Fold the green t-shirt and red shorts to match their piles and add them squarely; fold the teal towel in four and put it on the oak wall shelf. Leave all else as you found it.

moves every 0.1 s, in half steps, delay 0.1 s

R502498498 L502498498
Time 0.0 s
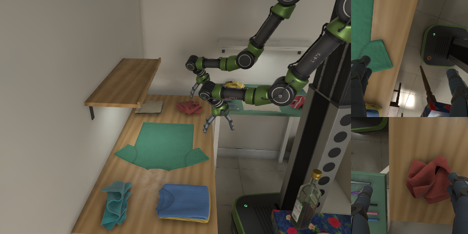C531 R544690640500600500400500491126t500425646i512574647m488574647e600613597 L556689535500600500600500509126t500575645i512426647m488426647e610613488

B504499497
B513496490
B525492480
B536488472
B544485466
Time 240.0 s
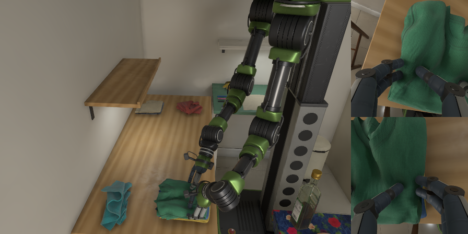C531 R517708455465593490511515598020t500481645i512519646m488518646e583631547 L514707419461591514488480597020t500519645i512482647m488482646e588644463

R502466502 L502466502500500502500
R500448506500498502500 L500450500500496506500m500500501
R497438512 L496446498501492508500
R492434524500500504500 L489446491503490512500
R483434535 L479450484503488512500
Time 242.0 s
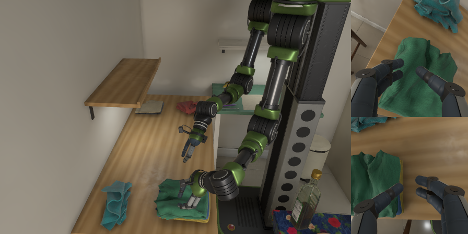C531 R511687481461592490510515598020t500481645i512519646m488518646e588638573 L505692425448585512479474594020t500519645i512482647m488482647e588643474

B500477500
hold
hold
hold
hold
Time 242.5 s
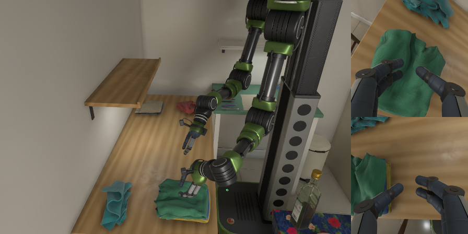C531 R511687485461592491510514599020t500481645i512519646m488518646e588637578 L506693429448584512479474594020t500519645i512482647m488482647e588643478

R503496512
hold
hold
hold
hold
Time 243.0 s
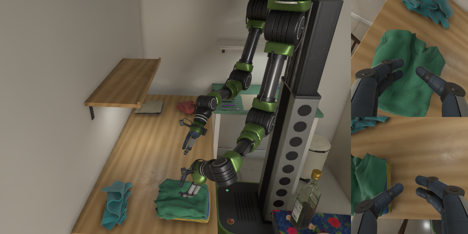C531 R511687488461592490510515598020t500481645i512519646m488518646e588638578 L506692432448584511479475594020t500519645i512482647m488482647e588643479

hold
hold
hold
R503496508t500499500i500501500m500502500 L503494508i500499500m500499500
R506492527502500500500t500490500i500509500m500510500 L501490520498504500500t500505500i500495500m500495500
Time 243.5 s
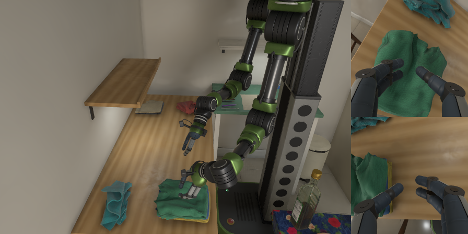C531 R512687487461592490510515598021t500481645i512519646m488518646e588638578 L506692431448584511479474594021t500519645i512482647m488482647e588643479

R509488549506500500500t500482500i500518500m500518500 L499484536498508500500
R511484577510500499500t500477500i500523500m500523500 L496476558498512500500
R515480601512500499500 L497470576498516500500
R516478615512500499500i500510500 L496466584496518500500
R517478622514500499500 L498468588496520500500
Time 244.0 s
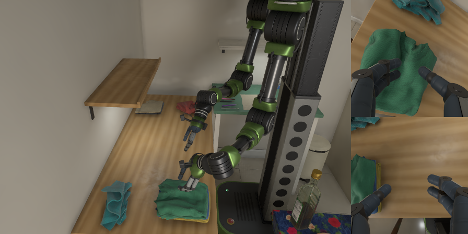C531 R514684505462592496510508599069t500456645i512542646m488542647e593642587 L505687444449585514488477597030t500524645i512477647m488477647e590644485

R517482622514500499500t500499500 L498472584496520498500
R517486620514500499500 L502480582496518498500
R519492620510502499500 L502488578498514498500
R517496622506502496500 L507494577498510498500
R519498622 L509496577498508498500
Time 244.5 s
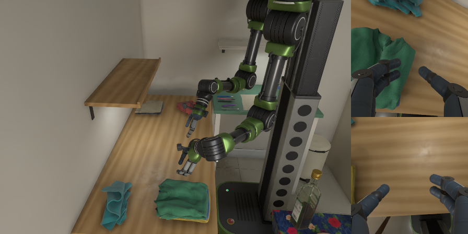C531 R517682530463593503510501599070t500456645i512543647m488543646e603645600 L505684460453586518498479598030t500524645i512477647m488477647e594646492

R517500622502500496500 L509496577498506498500
R519500622 L509498575500506498500
R517500622500500498500 L509498575500506498500
R517500622500500498500 L509498573500506498500
R519500622 L509498573498506498500
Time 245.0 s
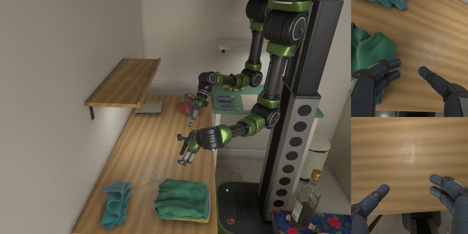C531 R521682552465594503510501600070t500456645i512543647m488543646e615646611 L507684474455587519502480598030t500524645i512477647m488477647e601646498

R519500622500500496500 L509498571
R519502622 L509498571498504498500
R519502622 L509498571500504498500
R517502622502502498500 L507498569500506496500
R517502622502502496500 L507498569500506498500
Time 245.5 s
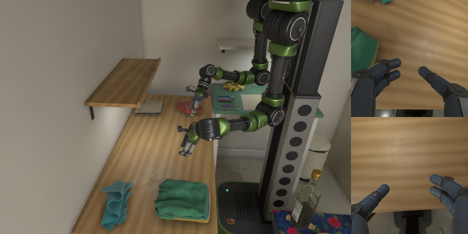C531 R524682577467594502510501600070t500456645i512543647m488543646e627645613 L508684489457588519504481598030t500524645i512477647m488477647e607646502

R519504622 L507498567498506498500
R519504620500500496500 L509500567498506498500
R519506620 L507498565
R519506620 L508500563500504498500
R519508622502500496500 L508498563500504496500
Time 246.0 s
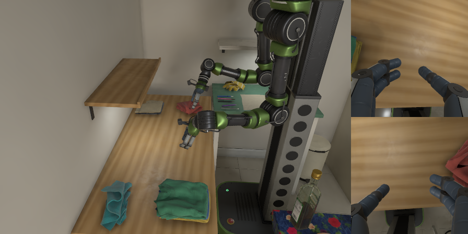C531 R528683602468595502510501600070t500456645i512543647m488543646e632644607 L509684502459589519507482598030t500524645i512477647m488477647e612646503

R519508622 L508498561498506496500
R519510622502500496500 L508498561
R519510622 L508500559498506498500
R519512622500502496500 L506500559500506498500
R519512622 L506498557500506498500
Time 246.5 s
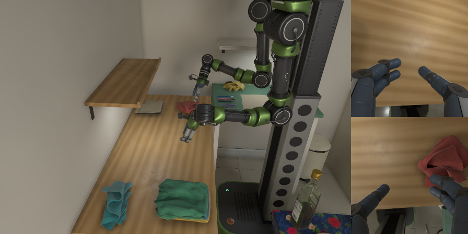C531 R532686630470595502510501600070t500456645i512543647m488543646e625645603 L511684516463591520511483598030t500524645i512477647m488477647e614645502

R517514620502500496500 L506498555500504498500
R517512601502500496500 L507498545500504498500
R513508577 L506498532
R509504545 L505498518
hold
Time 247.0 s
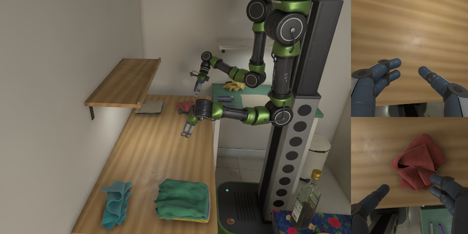C531 R535688647472596502510501600070t500456645i512543647m488543646e616646606 L512684524464591520513483598030t500524645i512477647m488477647e615645500

L502498502500500500500
hold
hold
hold
hold
L502500498
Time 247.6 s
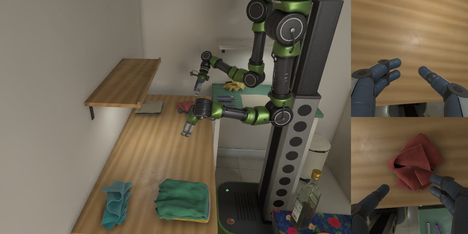C531 R535688647472596503510500599070t500456645i512543647m488543646e616646606 L511684524464591520513483598030t500524645i512477647m488477647e615645500

L502500496
R502500498
hold
hold
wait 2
R497500510t500508500i500492500m500491500
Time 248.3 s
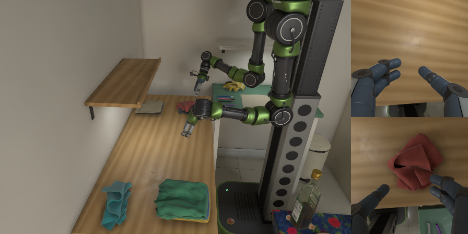C531 R535688647472596503510500599069t500456645i512543647m488543646e616646606 L511684524464591520513483598030t500524645i512477647m488477647e615645500

R495500520498502500500t500512500i500488500m500488500
R489504535t500512500i500488500m500488500
R487506543498504500500t500512500i500488500m500488500
R485512547498504500500t500502500i500499500m500499500
R483512547498504500500t500507498i500494499m500494499
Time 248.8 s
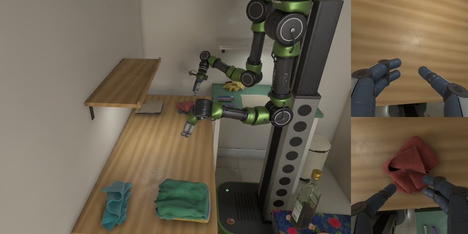C531 R533689654473596502512501599041t500471646i512529647m488528647e612646611 L511684524464591520513483598030t500524645i512477647m488477647e615645500

R485516545498504500500t500504500i500497500m500497500
R485516543498504498500i500495500m500495500
R487518541498504498500t500503501i500496501m500496501
R487520537498504500500t500506499i500495499m500495499
R487522535498504500500t500515495i500488497m500488497
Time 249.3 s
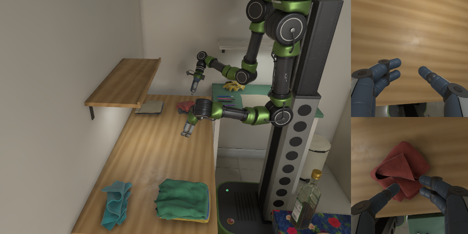C531 R529693663474596501515503599030t500476645i512524647m488523647e606646617 L511684524464591520513483598030t500524645i512477647m488477647e615645500

R488524531498504500500t500500501i500499500m500499500
R490522531498504500500t500496501
R490524527498504500500
R492524526498504500500
R493526520498504500500
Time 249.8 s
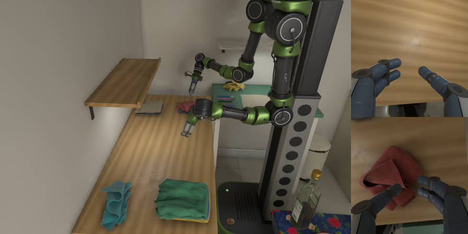C531 R527699669474597499517505598028t500477645i512522647m488522647e602645622 L511684524464591520513483598030t500524645i512477647m488477647e615645500

R493528518496504498500
R493528516496504496500
R493532514494504494500
R493534514495504492500
R493538512495502490500
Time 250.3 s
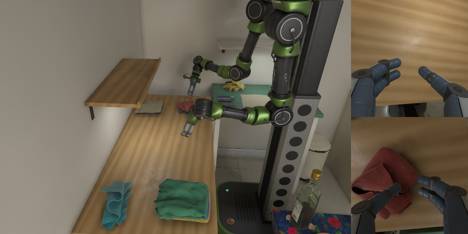C531 R525706673478597497521508598029t500476645i512522647m488522647e598643627 L512684524464591520513483598030t500524645i512477647m488477647e615645500

R493540510495502490500
R493542508495502490500
R496544506495502492500
R498538504497502492500
R498528502
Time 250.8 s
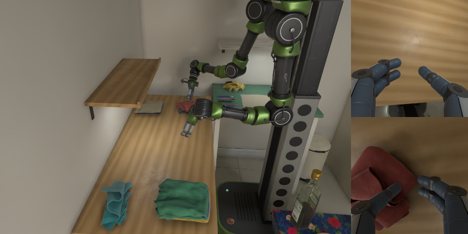C531 R524715674484599493522510597029t500476645i512522647m488522647e593641632 L511684524464591520513483598030t500524645i512477647m488477647e615645500

R500516500498500496500
L502500498
hold
hold
hold
R502502498
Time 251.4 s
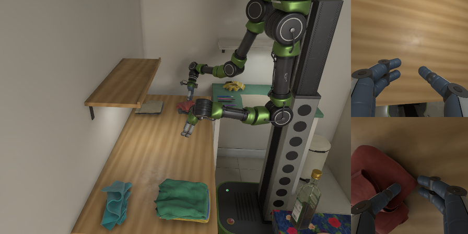C531 R524716675486599492522511597029t500476645i512522647m488522647e591641634 L512684524464591520513483598030t500524645i512477647m488477647e615645500

R500504498
R500508498502502502500
R500508500
R502510500
R502508500
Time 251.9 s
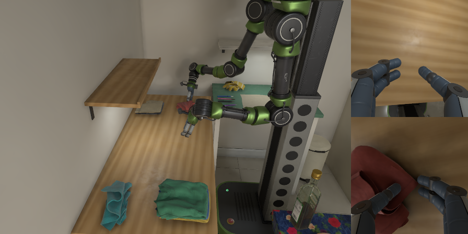C531 R523718675485599493523510597029t500476645i512522647m488522647e591641634 L512684524464591520513483598030t500524645i512477647m488477647e615645500

hold
R502502498
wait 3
R502500498
R502502498
R502504498
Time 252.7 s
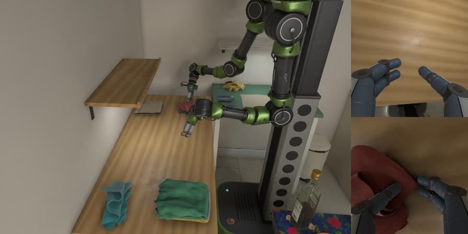C531 R524719675485599493523510597029t500476645i512522647m488522647e591640634 L512684524464591520513483598030t500524645i512477647m488477647e615645500

R500504500
R500504500
R500504498t500500501
R502504498
R502504498
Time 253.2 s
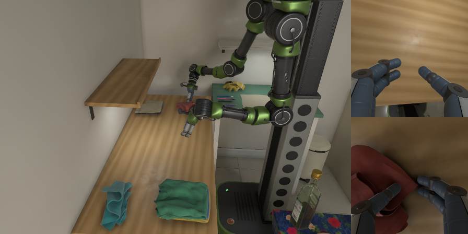C531 R523720675485599493523510597029t500476646i512522647m488522646e591640634 L512684524464591520513483598030t500524645i512477647m488477647e615645500

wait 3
Rt500501499m500502501
hold
hold
Rt500502500i500498500m500501501
R502502496t500505500i500495500m500497501
Ri500495500
R502502494t500505500i500495500m500496501
R501502492t500505500i500495500m500495500
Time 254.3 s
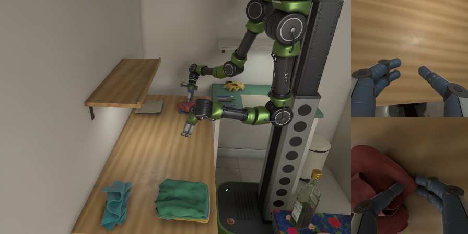C531 R523720675485599494523510597021t500481645i512518647m488520647e591640634 L512684524464591520513483598030t500524645i512477647m488477647e615645500

Rt500505500i500495500m500495500
R501502492t500505500i500495500m500495500
R502502494t500505500i500495500m500496500
R503502492t500505500i500495500m500496500
Rt500505500i500495500m500496500
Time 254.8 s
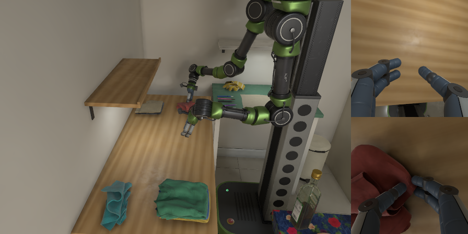C531 R523720674485599493523510597007t500488646i512511647m488513646e591641633 L512684524464591520513483598030t500524645i512477647m488477647e615645500

R500502494t500506500i500494500m500496501
R500502494t500506500i500494500m500496501
R500502494t500506499i500494499m500496500
R502504494t500507499i500493499m500495500
R502504494t500502499m500494500
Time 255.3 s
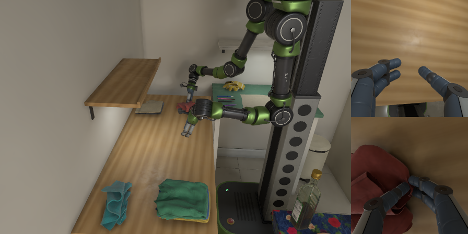C531 R523720673485599494523510597000t500492647i512507648m488509647e591641633 L512684524464591520513483598030t500524645i512477647m488477647e615645500

Ri500497499
Ri500497498m500493499
R502502496m500493499
Rt500504498i500495498m500497499
R502502496t500514494i500488495m500491496
Rt500522488i500482491m500485492
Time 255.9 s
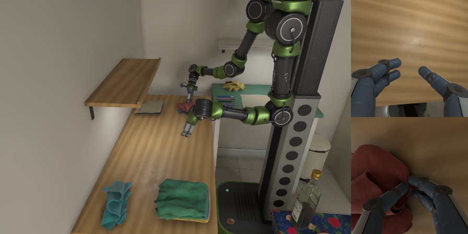C531 R523720673485599493523510597000t500492646i512506648m488506647e591641633 L511684524464591520513483598030t500524645i512477647m488477647e615645500

Rt500527484i500478488m500480489
hold
Rm500481490
Rt500524486i500479489
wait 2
R502496498 L502494498
R502482498e498482502 L502480498e498482500
R502464498m500482490e498464502 L502462498e498464500
R502444498t500518490i500484492m500487493e500448500 L500444498e496448500
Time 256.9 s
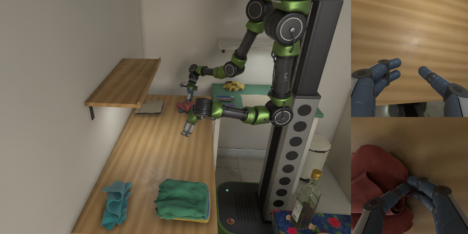C531 R523717673485599493523510597000t500493645i512504647m488505646e591639633 L511680524464591520513483598030t500524645i512477647m488477647e615643500

R502434498t500512494i500489495m500491496e500444498 L502436498e496444500
R502432498e500444498 L502434498e496444500
R502436498e500444500 L502438498e498444500
R502442498e498444502 L502442500e498444500
R502444500e498444502 L502444500e498444500
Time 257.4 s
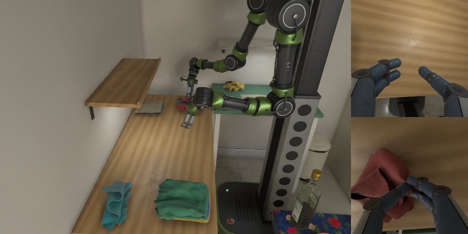C531 R523704673485599493523510597000t500493645i512504647m488505646e592627632 L511667524464591520513483598030t500524645i512477647m488477647e615632500

R502444500e498444502 L502446500e498446500
R502450500e496444504 L502452498e498446500
R502464498e496450506 L502466498e500454500
hold
hold
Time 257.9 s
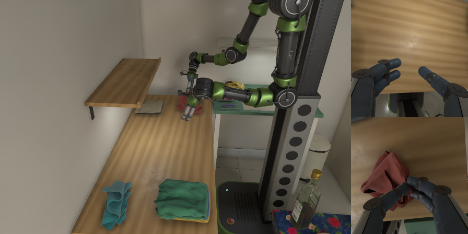C531 R523696673485599493523510597000t500493645i512504647m488505646e591617633 L512660524464591520513483598030t500524645i512477647m488477647e615621500

hold
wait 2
R502498498
R502488496500500502500
R503468492500500506500
R503444488499500512500
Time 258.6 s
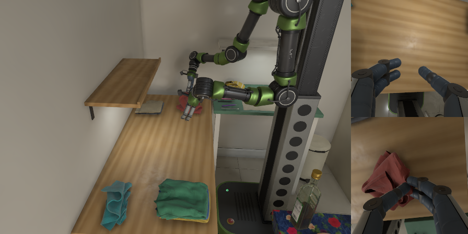C531 R523695672484598493523511597000t500493645i512504647m488505646e592617632 L511660524464591520513483598030t500524645i512477647m488477647e615621500

R503420482501498518500
R504408476500498522500
R504400472500498522500t500514493i500488494m500489495
R504400468500498522500t500517492i500486493m500488494
R502402466500498524500t500519490i500484492m500486493
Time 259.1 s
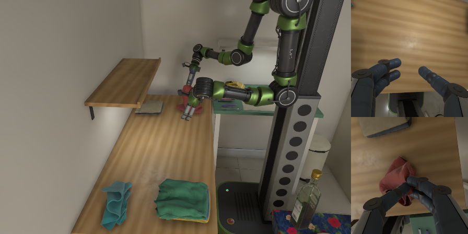C531 R523677668470595493520513597000t500493645i512504647m488505646e600620624 L512660524464591520513483598030t500524645i512477647m488477647e615621500

R503404464498498524500t500521489i500482491m500484492
R501406464498498524500t500523487i500480490m500482491
R503408462498496522500t500524486i500480489m500482490
R501410462500496524500
R501412458500496524500
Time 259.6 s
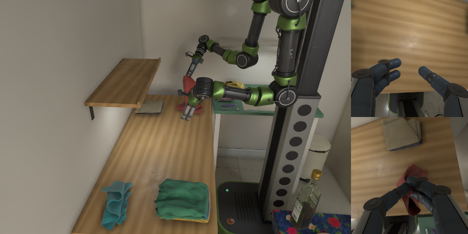C531 R523658661455589493516516597000t500493645i512504647m488505646e606622617 L511660524464591520513483598030t500524645i512477647m488477647e615621500

R501412458498498522500
R501414456497498520500
R499416454497496520500
R500418450495496518500
R498418448495494518500
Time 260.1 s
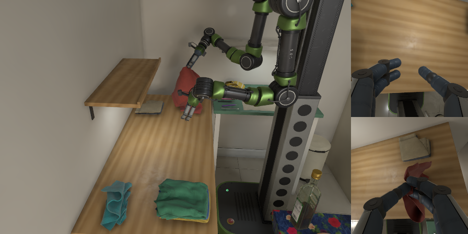C531 R522640652443582491512519597000t500494645i512504647m488505646e610622612 L511660524464591520513483598030t500524645i512477647m488477647e615621500

R498420444495496516500
R498420442495494518500
R498422438495496518500
R499424436495494518500
R497424434495496516500
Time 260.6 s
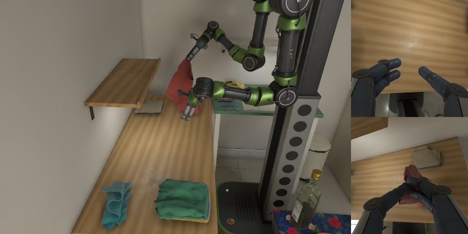C531 R521624640434574486506524597000t500494645i512504647m488505646e614622608 L511660524464591520513483598030t500524645i512477647m488477647e615621500

R497426432493494516500
R497428428493494516500
R497428426493494518500
R495430423495496518500
R496430421495496518500
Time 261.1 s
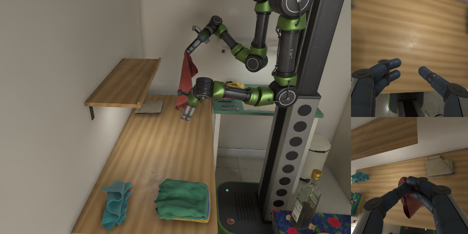C531 R519609625427566481500528596000t500494645i512504647m488505646e617622606 L511660524464591520513483598030t500524645i512477647m488477647e615621500

R497440426495496516500
R498450440495496512500
R499466458
R502482478498498506500
R503492492
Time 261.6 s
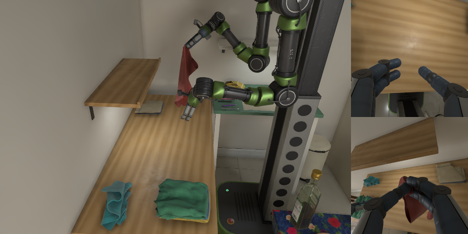C531 R518600613423560478496530595000t500494645i512504647m488505646e619622605 L511660524464591520513483598030t500524645i512477647m488477647e615621500

hold
hold
hold
hold
hold
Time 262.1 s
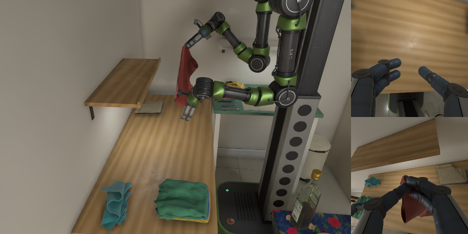C531 R518599613422559478495530595000t500494645i512504647m488505646e620622605 L511660524464591520513483598030t500524645i512477647m488477647e615621500

hold
hold
hold
hold
hold
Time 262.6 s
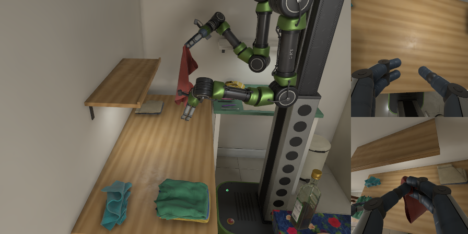C531 R518599613422559478495530595000t500494645i512504647m488505646e620622605 L511660524464591520513483598030t500524645i512477647m488477647e615621500

hold
hold
hold
hold
hold
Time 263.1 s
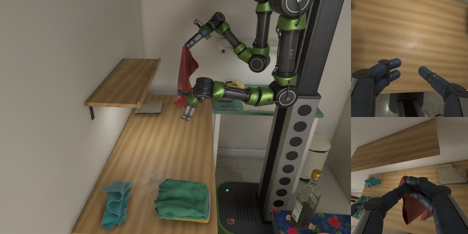C531 R518599613422559478495530595000t500494645i512504647m488505646e620622605 L511660524464591520513483598030t500524645i512477647m488477647e615621500

hold
hold
hold
hold
hold
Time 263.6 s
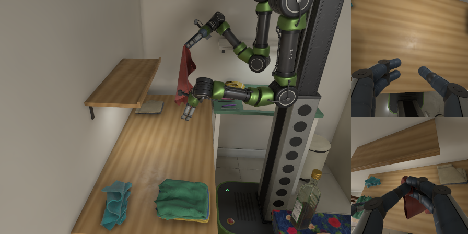C531 R518599613422559478495530595000t500494645i512504647m488505646e620622605 L511660524464591520513483598030t500524645i512477647m488477647e615621500

hold
hold
hold
hold
hold
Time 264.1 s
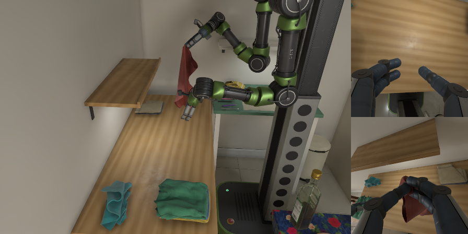C531 R518599613422559478495530595000t500494645i512504647m488505646e620622605 L511660524464591520513483598030t500524645i512477647m488477647e615621500

hold
hold
hold
hold
hold
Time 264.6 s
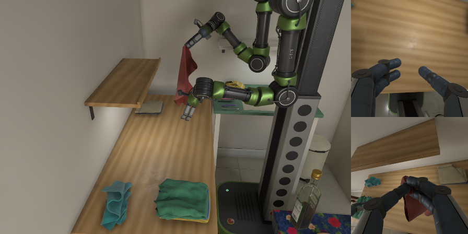C531 R518599613422559478495530595000t500494645i512504647m488505646e620622605 L511660524464591520513483598030t500524645i512477647m488477647e615621500

hold
hold
hold
hold
hold
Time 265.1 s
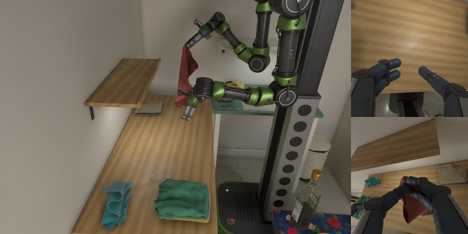C531 R518599613422559478495530595000t500494645i512504647m488505646e620622605 L511660524464591520513483598030t500524645i512477647m488477647e615621500

hold
hold
hold
hold
hold
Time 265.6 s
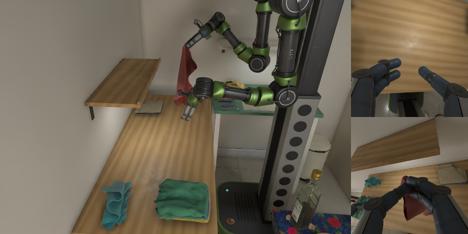C531 R518599613422559478495530595000t500494645i512504647m488505646e620622605 L511660524464591520513483598030t500524645i512477647m488477647e615621500

hold
hold
hold
hold
hold
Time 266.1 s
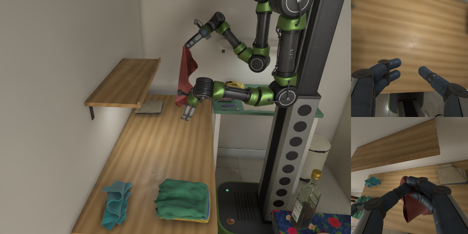C531 R518599613422559478495530595000t500494645i512504647m488505646e620622605 L511660524464591520513483598030t500524645i512477647m488477647e615621500

hold
hold
hold
hold
hold
